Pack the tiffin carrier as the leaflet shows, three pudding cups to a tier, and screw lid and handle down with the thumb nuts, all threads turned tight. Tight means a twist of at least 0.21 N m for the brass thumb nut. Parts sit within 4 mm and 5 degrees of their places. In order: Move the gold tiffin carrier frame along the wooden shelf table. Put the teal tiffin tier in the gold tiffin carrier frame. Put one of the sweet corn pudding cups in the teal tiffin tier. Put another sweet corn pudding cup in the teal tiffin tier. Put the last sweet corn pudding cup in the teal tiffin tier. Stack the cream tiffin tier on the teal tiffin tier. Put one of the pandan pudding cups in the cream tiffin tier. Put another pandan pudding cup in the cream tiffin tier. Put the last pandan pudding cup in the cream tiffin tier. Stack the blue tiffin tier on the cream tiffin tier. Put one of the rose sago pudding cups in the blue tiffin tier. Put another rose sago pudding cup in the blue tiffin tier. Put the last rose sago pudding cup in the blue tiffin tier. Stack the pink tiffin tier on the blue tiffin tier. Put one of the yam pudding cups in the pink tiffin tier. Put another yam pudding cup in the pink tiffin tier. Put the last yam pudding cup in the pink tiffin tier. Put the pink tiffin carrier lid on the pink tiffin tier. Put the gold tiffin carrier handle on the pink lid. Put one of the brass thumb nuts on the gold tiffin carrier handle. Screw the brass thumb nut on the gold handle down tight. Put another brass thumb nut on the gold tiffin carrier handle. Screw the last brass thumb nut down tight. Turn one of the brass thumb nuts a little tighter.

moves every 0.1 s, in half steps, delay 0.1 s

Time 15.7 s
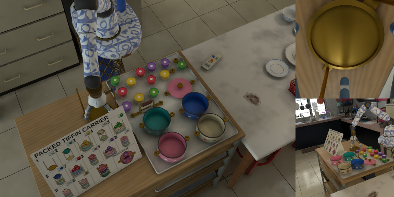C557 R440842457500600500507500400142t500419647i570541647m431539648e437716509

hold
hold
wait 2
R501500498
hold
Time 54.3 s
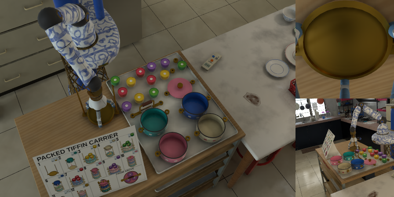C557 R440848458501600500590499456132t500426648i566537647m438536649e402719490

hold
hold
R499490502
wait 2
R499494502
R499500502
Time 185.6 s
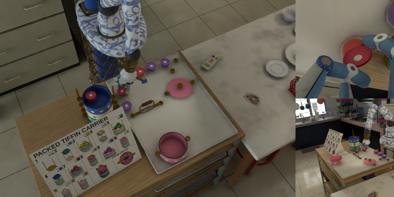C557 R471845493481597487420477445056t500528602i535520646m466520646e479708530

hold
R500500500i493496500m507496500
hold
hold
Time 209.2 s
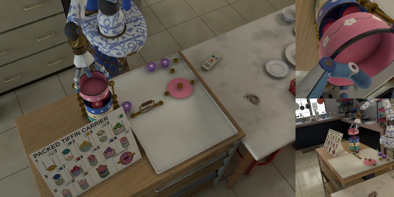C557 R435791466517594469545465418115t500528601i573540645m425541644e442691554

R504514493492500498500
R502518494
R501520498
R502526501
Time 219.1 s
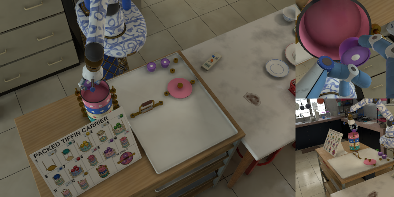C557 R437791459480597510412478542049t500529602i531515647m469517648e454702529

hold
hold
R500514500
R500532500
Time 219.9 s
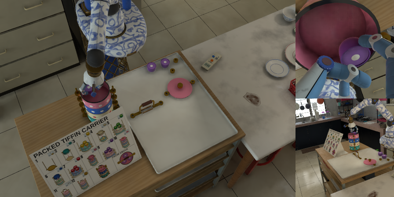C557 R437800459480597510412478542049t500529602i531515647m469517648e454704526

R500512500
hold
hold
Ri504502500m496502500
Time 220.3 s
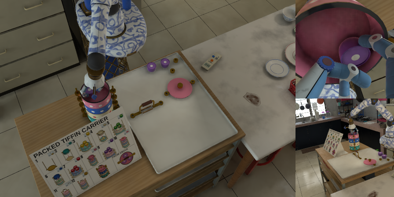C557 R437803459480597509412478542049t500529602i531515647m469517648e454704526

Ri507504500m493504500
Ri509505500m491506500
R500500500i507504500m491505500
Ri502501500
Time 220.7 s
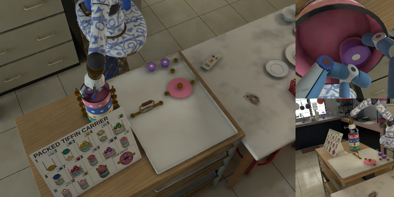C557 R437803459480597509412478542057t500529602i536518647m464520648e454704526

Ri500499500m495502500
Ri498498500m497500500
Ri497496500m500499500
Ri497496501m502498501
Ri499499501m505497501
Ri500501500m506497501
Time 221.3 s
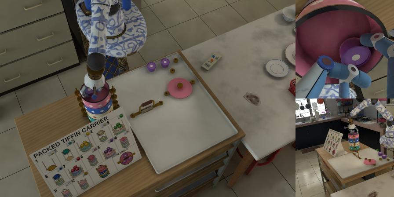C557 R437803459480597510412478542054t500529602i533515648m465518648e454704526

Ri501502499m504499499
R500496500i501502499m500502499
R502476499i501503499m498504497
R510454503i501504499m496506497
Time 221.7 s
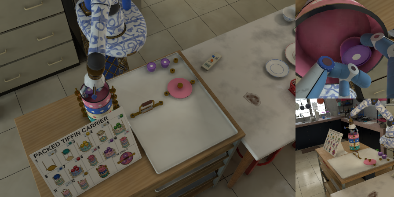C557 R437802459480597509412478542053t500529602i534517647m468518648e454704526

R532446528500490500500i500502500m498502499
R552452557500476500500m499500501
R569474578500468500500
R579498587502464501500
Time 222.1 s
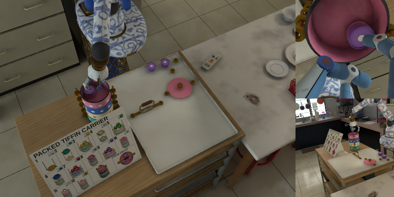C557 R445792467479598506408478531056t500529602i534519647m465521646e456696540

R582516590502462501500
R582528590502462501500
R578538589502462501500
R575546586502460501500
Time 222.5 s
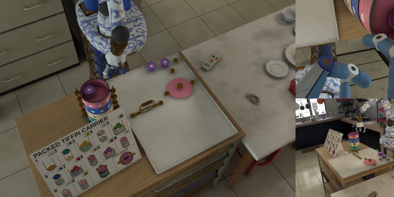C557 R463796486477597500403477504056t500529602i534519647m466520647e457691554

R576550584502460499500
R576552584502462499500
R576552584501462498500
R574552582501462498500
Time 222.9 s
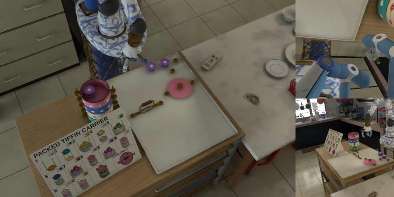C557 R480807505477597493406476474056t500529602i534519647m466520647e460690559

R574552582502462499500
R574554582502462499500
R574556582501462498500
R572560581501464498500
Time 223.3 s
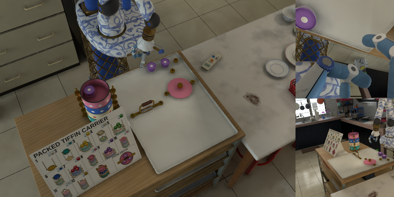C557 R496819523480597487418476448056t500529602i534519647m466520647e469692558

R566566573502468499500e573528479
R556572560502472499500e579536479
R533566537501484498500e569536485
R515552515501494498500e553530490
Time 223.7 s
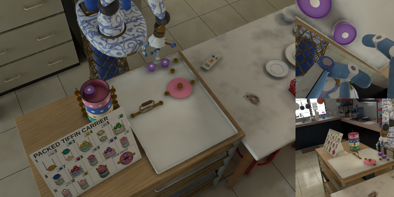C557 R509833538483597483432476431056t500529602i534519647m466520647e485700554

R504528501e527516493
hold
hold
R500500500
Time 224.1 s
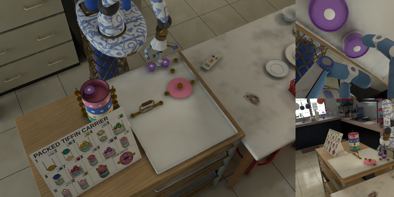C557 R510838538484597484432477430056t500529602i534519647m466520647e489702553

R500504500
R498514499
R497526497
R495530494
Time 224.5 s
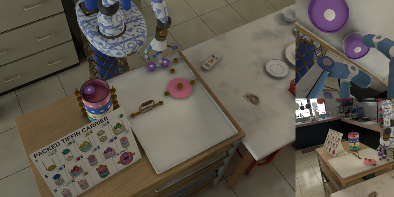C557 R510841538484597484432477430056t500529602i534519647m466520647e492704553

R492526491
R493514494501498498500
R497504497i500501500
hold
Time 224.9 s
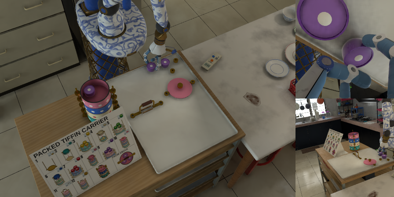C557 R508845537484597484433478430056t500529602i534519647m466520647e495706552

hold
Ri494497500m507496500
hold
Ri493496499
Ri492495499m507496499
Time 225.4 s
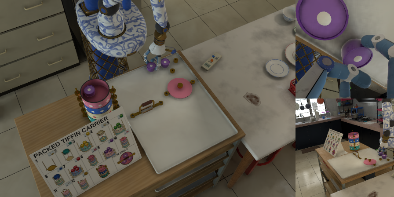C557 R508845537485597484433478429051t500529602i532518647m469518647e495706552

Ri488494497m510495497
Ri485494496m513495496
Ri483495495m516495495
Ri482497495m518497495
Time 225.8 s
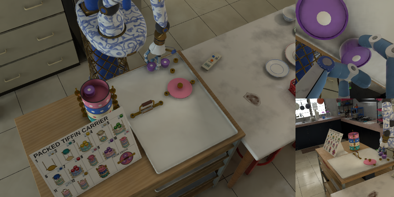C557 R508845537485597484433478430048t500529602i530515647m469515647e495706552

Ri481499495m519500495
hold
hold
R498476499
R495448496
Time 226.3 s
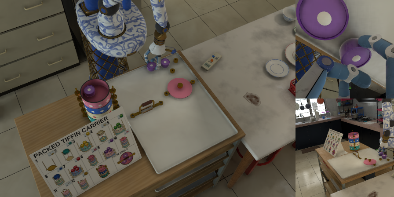C557 R508843537485597484433478430048t500529602i530515647m470516647e493704552

R479424479500494500500
R460414457500486500500
R443416438499480502500
R432426426499476502500
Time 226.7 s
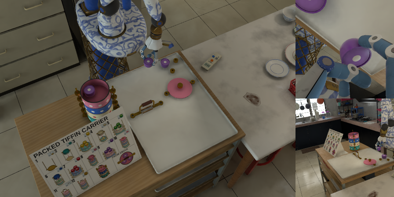C557 R501826528487597482439478424048t500529602i530515647m470516647e472694556

R429432423501476502500
R429434421501476502500
R429434421499474502500
R428434419498474501500
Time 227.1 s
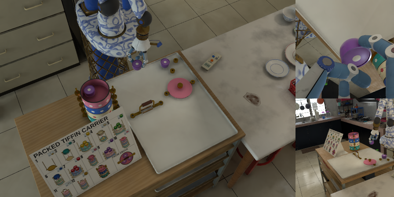C557 R485811511491598480455478413048t500529602i530515647m470516647e456689565

R428434419499474502500
R428434419499474502500
R428436419499474502500
R426436418498474501500
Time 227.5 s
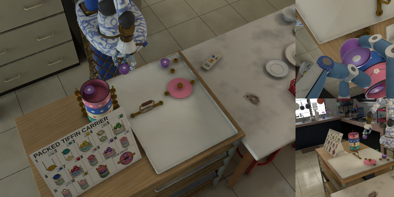C557 R469797493495598479473478406048t500529602i530515647m470516647e451688570

R426442416498474501500
R425448414499474502500
R422458411499474504500
R421468406498476501500
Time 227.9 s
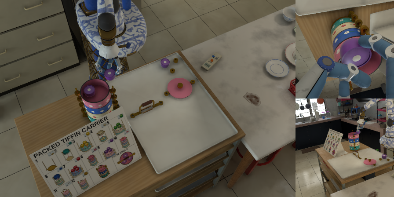C557 R453786474499598478492478403048t500529602i530515647m470516647e450689562

R425488407498476501500
R433508414498478501500
R457528446498486501500
R483538479498494501500
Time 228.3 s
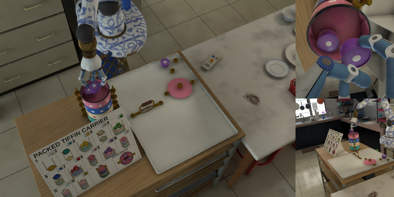C557 R439787457502598478506478403048t500529602i530515647m470516647e449693546

R499526498
R502510501
hold
hold
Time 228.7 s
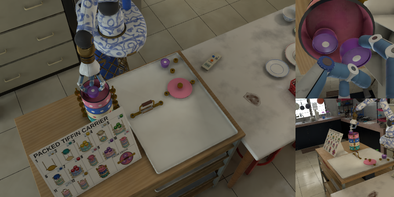C557 R439790457502597478507477403048t500529602i530515647m470516647e449694544

hold
hold
R501516496
R502532492
R503544490
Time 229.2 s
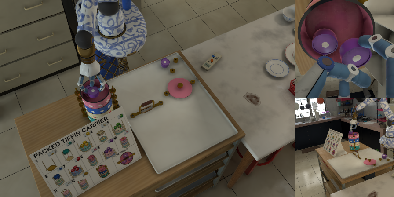C557 R439793456502597477507477403048t500529602i530515647m470516647e449695542

R502546494
R501538498
R500528500
hold
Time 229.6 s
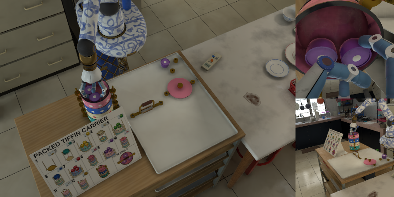C557 R439802455502597478507478403048t500529602i530515647m470516647e449697537

R500502500
hold
hold
Ri508505500m495503500
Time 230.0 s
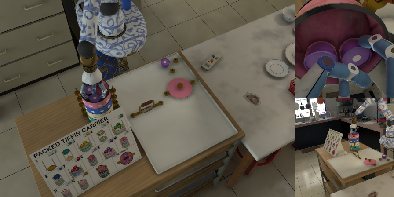C557 R439803455502597477507477403048t500529602i530515647m470516647e449697537

Ri510506500m492505500
Ri510506499m489506499
R500500500i508504499m494503500
Ri506502499
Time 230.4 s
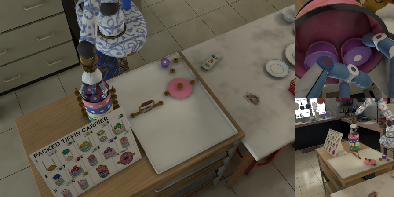C557 R439803455502597477507477403056t500529602i536519647m466519647e449697537

Ri505500501m497500501
Ri504499502m497498502
Ri502497502m498497502
Ri501496502m499496502
Ri498496501m501497501
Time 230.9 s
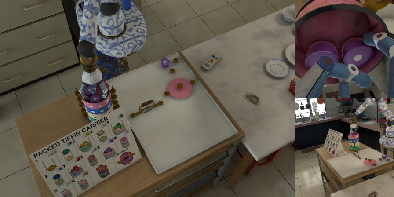C557 R439803455502597477507477403057t500529602i537517648m464516648e449697537

Ri497501498m503501498
Ri497503498m502503498
R499496502
R501476504i500502500m499503500
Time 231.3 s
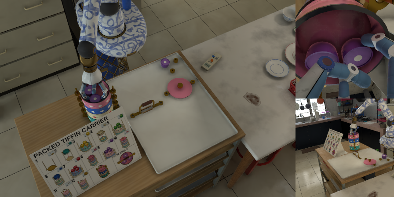C557 R439803455502597477507477403054t500529602i534518647m467518647e449697537

R502452513500496500500m499502500
R516438540500478500500
R532442568500458500500i500501500
R557468585500444500500
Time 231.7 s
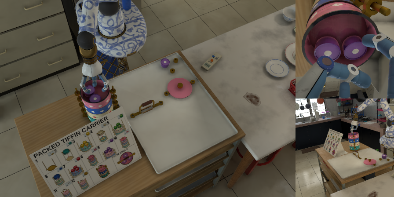C557 R443791463505597477523477405055t500529602i534519647m466520647e448692550

R576500591502434501500
R585522587502432501500
R588534584502434501500
R589540582502434499500
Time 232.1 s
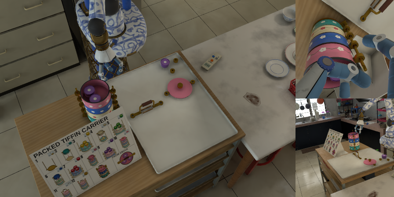C557 R461794482514597482565477427055t500529602i534520647m466520647e449689563

R589546580502434499500
R587548579502434499500
R585550579502434501500
R585552579502436501500
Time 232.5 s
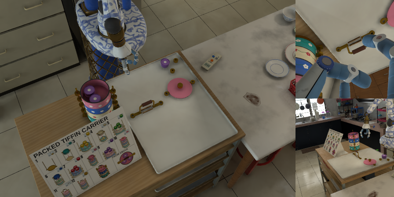C557 R480804500520598491592478467055t500529602i534520647m466520647e451689565

R585552579502436499500
R585552579501436498500
R586556577501438498500
R586558577502438499500
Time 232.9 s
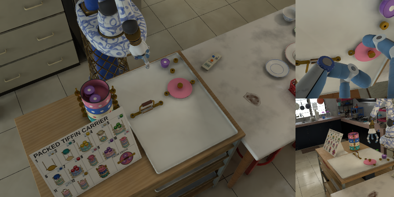C557 R499816517522598502597478512055t500529602i534520647m466520647e457690558

R582560576502440499500
R576568570501444498500
R566574559501452498500
R541568537501470498500
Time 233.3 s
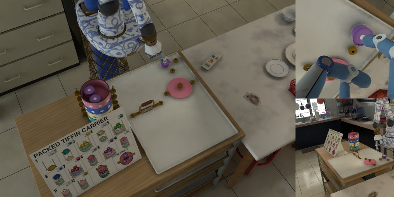C557 R515831532518598511584478550055t500529602i534520647m466520647e470697544

R516554515
R503530505501498498500
hold
hold
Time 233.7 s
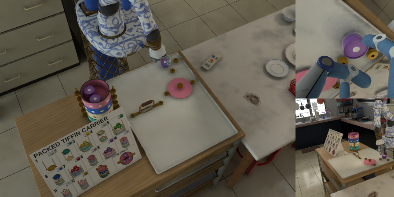C557 R517838534519597513581478554056t500529602i534520647m466520647e474702537

hold
R500516500
R502530501
R507532504
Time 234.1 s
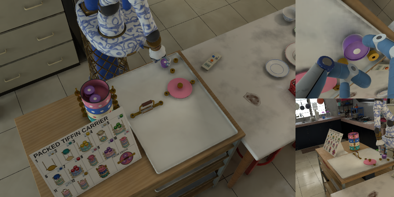C557 R517841534519597513581477554055t500529602i534520647m466520647e476704534

R510526507
R508514507
R503504503
hold
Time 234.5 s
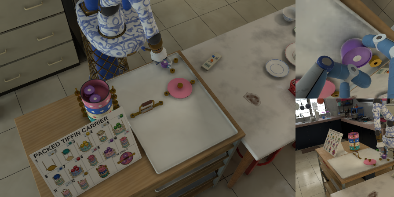C557 R519845536519597513581477554056t500529602i534520647m466520647e479707532

hold
Ri494496500m506496500
hold
hold
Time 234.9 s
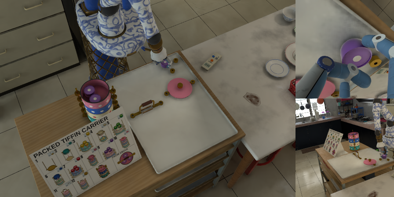C557 R519845536519597513581477554052t500529602i532518647m468518647e479707532

Ri492496499m509496499
Ri488495497m512496497
Ri485495496m515495496
Ri483495495m517496495
Ri482497495m518497495
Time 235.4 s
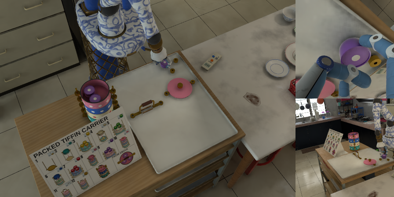C557 R519845536519597513581477554049t500529602i531516647m469515647e479707532

Ri481498495m519499495
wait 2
R500476500
R495448494
R475426478
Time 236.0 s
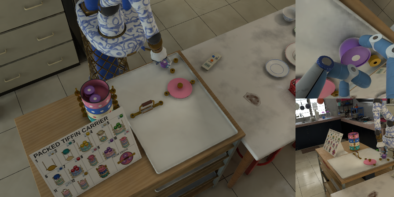C557 R519841535519597513581477554049t500529602i531516647m469516647e476703536

R455416456
R437422438
R425434426
R421440421
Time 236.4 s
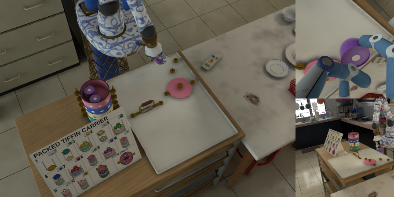C557 R508825525519597512581477554049t500529602i531516647m469516647e460694547

R419442418
R419444420499498502500
R419444420
R418444418
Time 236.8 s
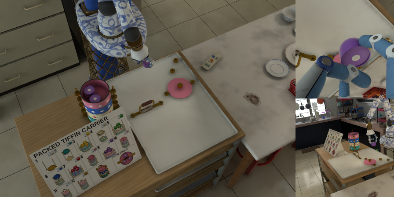C557 R490812508519597512580477555049t500529602i531516647m469516647e453692551

R418446416
R418446418
R418446418
R418446418
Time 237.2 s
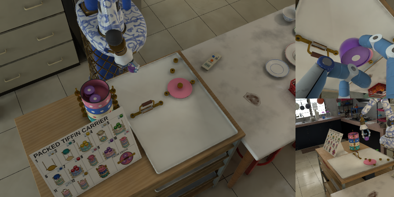C557 R472800490519597512580477555049t500529602i531516647m469516647e448693548

R418446418
R418448418
R418454418
R418470418
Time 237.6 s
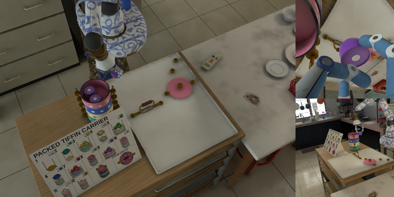C557 R454788472519597513580477555049t500529602i531516647m469516647e443697538

R423488421
R449516448
R478536477
R495528494
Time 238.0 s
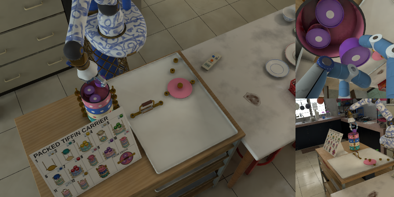C557 R441788458519597513580477555049t500529602i531516647m469516647e438703528

hold
hold
hold
R504516501
